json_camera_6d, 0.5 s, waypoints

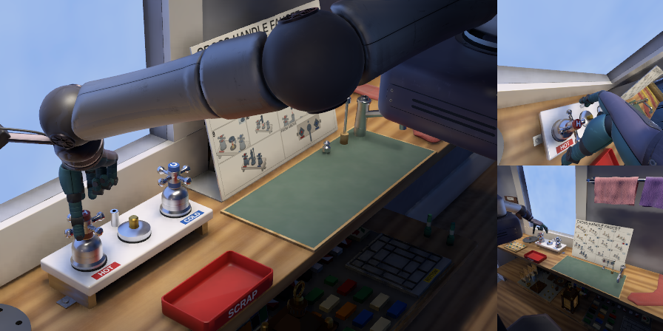R -250 69 1128, -1 88 47, -10 -47 88, 96, tips 15 -12 123, 24 104 125, 6 105 125, -10 40 66, -22 39 60. Base. Camera 734, 1 -88 -47
{"arm": {"position": [-0.250, 0.069, 1.128], "rotation": [-0.995, 0.034, -0.090, -0.096, -0.465, 0.880], "gripper": 0.096, "thumb": [0.015, -0.012, 0.123], "index": [0.024, 0.104, 0.125], "middle": [0.006, 0.105, 0.125], "ring": [-0.010, 0.040, 0.066], "little": [-0.022, 0.039, 0.060]}, "base": [0.000, 0.000, 0.000]}

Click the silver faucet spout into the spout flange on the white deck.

{"arm": {"position": [-0.214, 0.033, 1.155], "rotation": [-0.983, 0.073, -0.170, -0.184, -0.460, 0.869], "gripper": 0.052, "thumb": [0.015, 0.015, 0.124], "index": [0.024, 0.079, 0.125], "middle": [0.006, 0.079, 0.125], "ring": [-0.010, 0.040, 0.066], "little": [-0.021, 0.039, 0.060]}, "base": [0.000, 0.000, 0.000]}
